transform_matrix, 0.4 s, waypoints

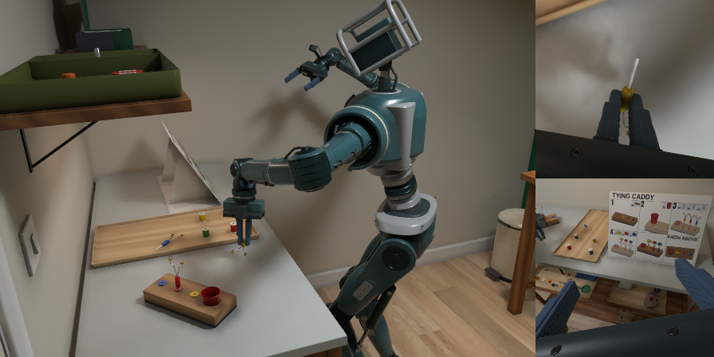R 446 -269 1235, 43 80 -42, 90 -41 16, 110. L 301 438 906, -4 17 -98, -96 -27 -1, 11. Base. Camera -316 1412 1536, 45 -82 -36, -88 -46 -4
right matrix: 0.042 0.900 0.433 0.446 0.446 -0.405 0.798 -0.269 0.894 0.160 -0.418 1.235; gripper: 0.110
left matrix: 0.265 -0.964 -0.036 0.301 -0.948 -0.267 0.174 0.438 -0.177 -0.012 -0.984 0.906; gripper: 0.011
base: 0.000 0.000 0.000

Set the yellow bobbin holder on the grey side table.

right matrix: 0.042 0.900 0.434 0.446 0.446 -0.405 0.798 -0.269 0.894 0.160 -0.418 1.235
left matrix: 0.264 -0.964 -0.035 0.301 -0.948 -0.266 0.174 0.439 -0.177 -0.013 -0.984 0.868; gripper: 0.000
